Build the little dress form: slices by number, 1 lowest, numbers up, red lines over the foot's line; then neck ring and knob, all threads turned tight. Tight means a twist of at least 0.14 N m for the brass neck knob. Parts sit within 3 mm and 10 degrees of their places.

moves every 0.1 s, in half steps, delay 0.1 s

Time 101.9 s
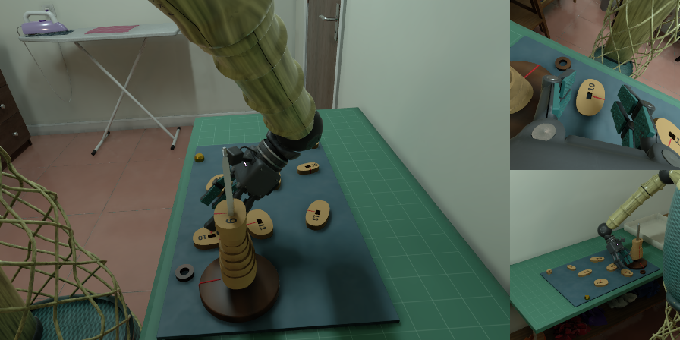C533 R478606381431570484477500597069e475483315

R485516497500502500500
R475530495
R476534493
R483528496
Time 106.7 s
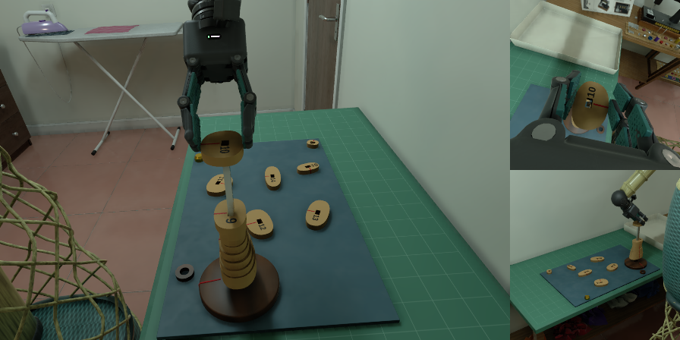C533 R489549349504570428400500495055e461430303

R498582501e526558515
R501594502e528568518
R500576503e521554516
R498546501502500499500
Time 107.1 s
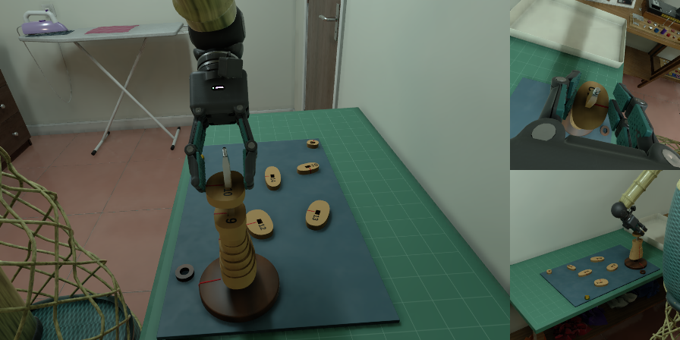C533 R489566349504569428400500495055e467442307

R498522501
hold
hold
hold
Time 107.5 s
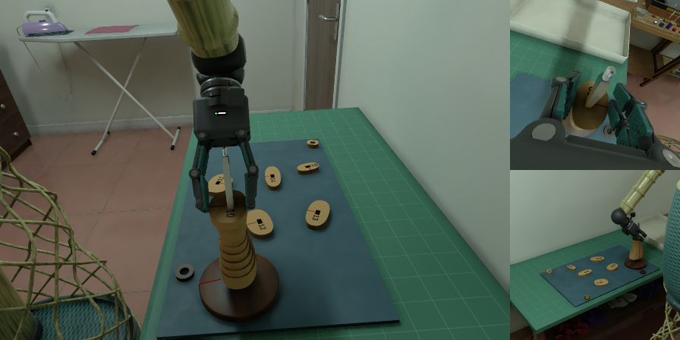C533 R489573349504570429400501495055e469446308

R498498501500500500539
hold
hold
hold
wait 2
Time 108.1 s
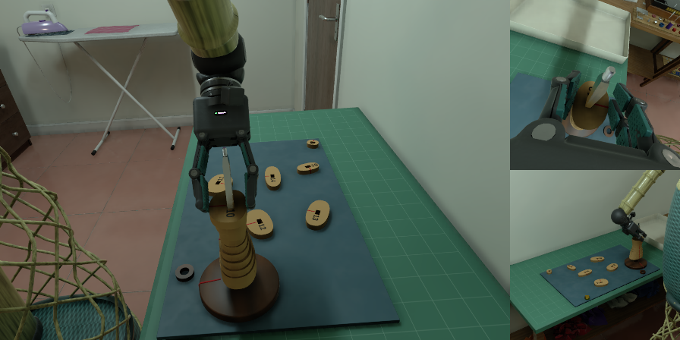C533 R489573349504570429400501495056e469446308

hold
hold
hold
hold
R499492508
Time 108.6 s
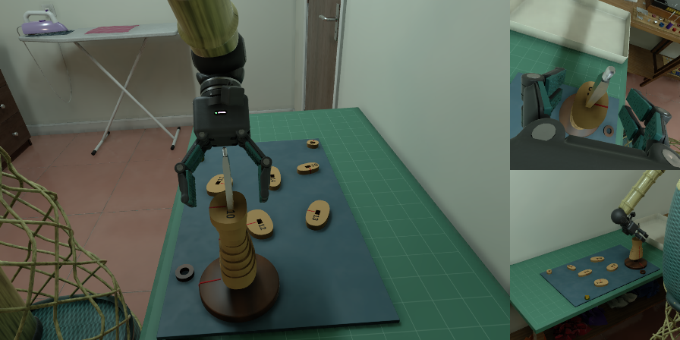C533 R489573349504570429400501495094e469446308

R498478523
R497462544500496500500
R495450566500490500500
R489456587500480500500
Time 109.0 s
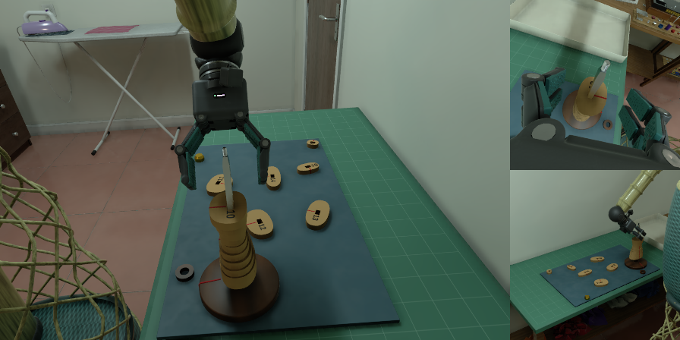C533 R488567355506570429400501493094e469443311

R481478603500468500500e511486579
R479504610500460500500e515504591
R475526608500454500500e516516598
R474542604500452500500e514524599
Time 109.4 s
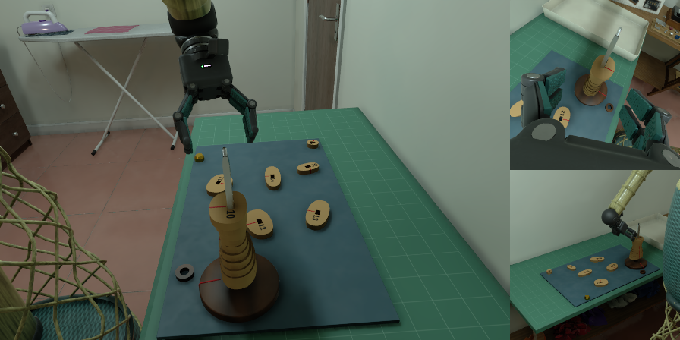C533 R485564378524570433405501467094e471440328

R473556597500450500500e512534596
R474564591501448502500
R475572586501448502500
R476578582501448502500
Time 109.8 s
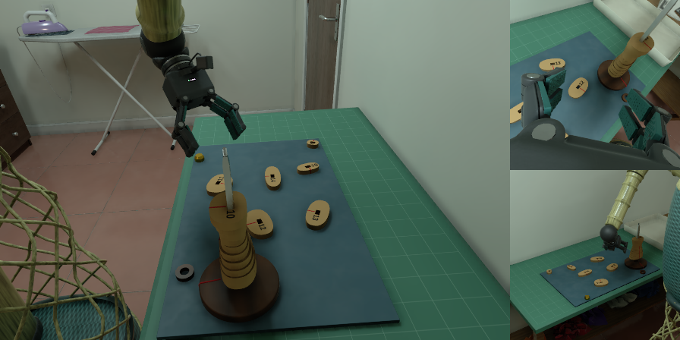C533 R479576400547570446425500434094e474447350

R474586578501450502500
R476590574503452500500
R477592573503456500500e494572572
R480580563500462500500e493568560
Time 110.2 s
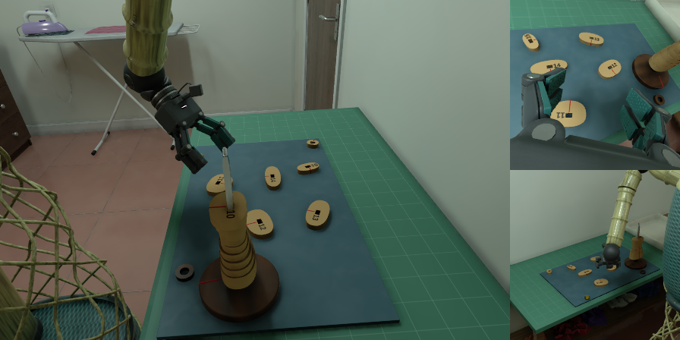C533 R474595417563570467454500411094e474459369

R484562550500472500500e493552545
R490538529501484502500e495532525
R496516511e498512510
hold
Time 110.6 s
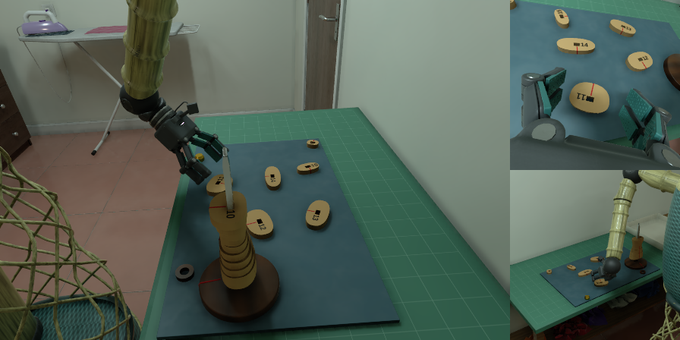C533 R471607427568570478470499405094e472470380

hold
hold
hold
R515516496
R526532491
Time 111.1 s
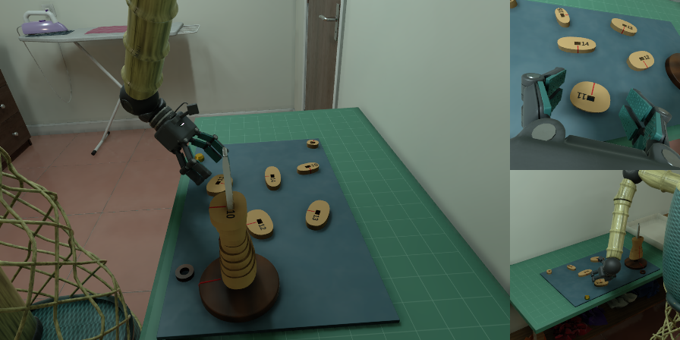C533 R471607427568571479470500405094e472470380

R525534492
R517528496
R509520498
R503512500
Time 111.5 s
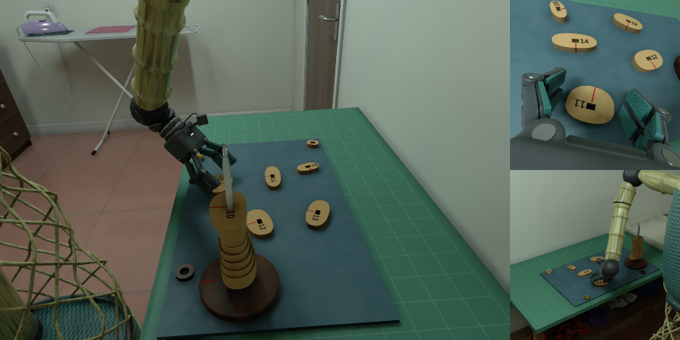C533 R476614425567571478470500405094e473475379

R500504500
hold
hold
hold
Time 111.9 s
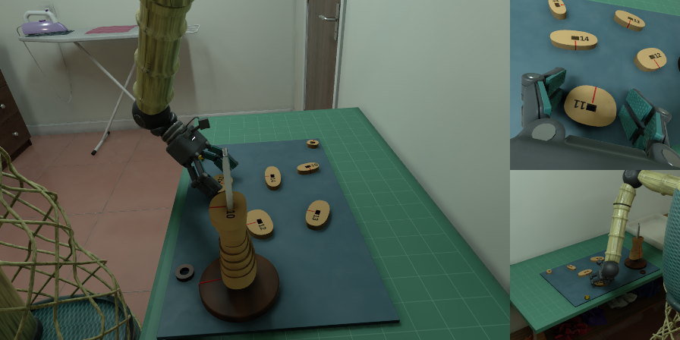C533 R476616425568571479470500405094e473476379

R500500500502500499480
hold
R500500500500500500500
hold
hold
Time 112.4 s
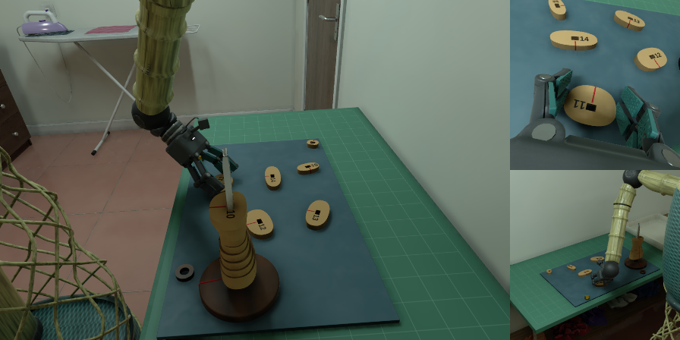C533 R476616425568570479470500405079e473476379

hold
R500486500
R500464500500502500500
R502434493500518500500
R503406482500544500500
